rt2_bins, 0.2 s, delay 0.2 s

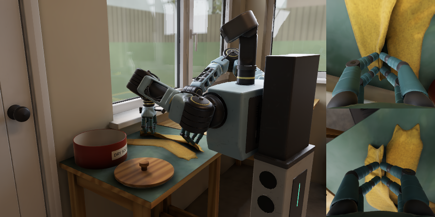R 308 -6 39, -1 -1 -100, 24 97 -1, 0, tips 19 -10 128, 19 6 127, -19 8 128, -19 -8 128. L 558 41 38, 0 0 -100, -54 84 0, 0, tips 19 4 132, 19 -11 132, -19 -11 131, -19 6 132. Base. Camera -448 830 466, 73 -64 -24, -66 -75 -1

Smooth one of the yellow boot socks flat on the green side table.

0 126 148 128 128 128 130 255 128 128 128 128 128 128 128 128 128 128 128 128 125 150 128 129 129 131 255 128 128 128 128 128 128 128 128 128 128 128 128 128 128 128
